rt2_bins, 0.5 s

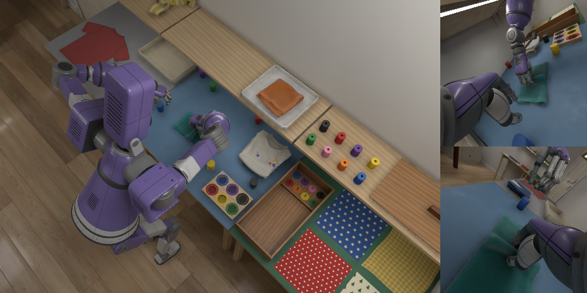R 488 117 741, -1 1 -100, -8 100 1, 16, tips 15 33 124, 21 64 125, 4 65 125, -12 61 122. L 427 300 858, 9 -10 -99, -66 73 -14, 28, tips 15 -26 124, 21 -68 126, 4 -69 125, -13 -69 122. Base. Camera -102 -640 2353, 33 33 -88, 72 -70 1

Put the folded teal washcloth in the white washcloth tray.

0 128 128 128 128 128 128 255 128 135 126 128 123 127 128 125 127 128 125 128 128 128 128 128 128 128 180 128 128 128 128 128 128 128 128 128 128 128 128 128 128 128
